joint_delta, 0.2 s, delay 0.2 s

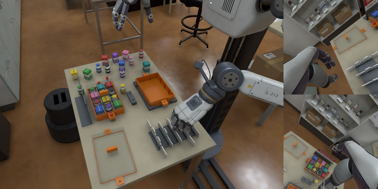R joints 99 19 -77 106 -115 100 -98, 520 11 461, 0 0 -100, 100 0 0, 96, tips 15 -12 123, 21 106 124, 4 106 125, -13 107 122, -28 104 102. L joints 13 59 -22 125 38 -73 41, 479 298 216, -1 0 -100, -100 3 1, 20, tips 15 -29 125, 24 -64 126, 7 -64 125, -10 -40 66, -21 -39 59. Torso joints 881. Base. Camera 769 579 761, -30 -62 -72, -90 43 0

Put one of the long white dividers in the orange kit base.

R500500500500500500500500 L511391417408381541487499t500500500i500500500m500501501r500500500l500500500 B500500500
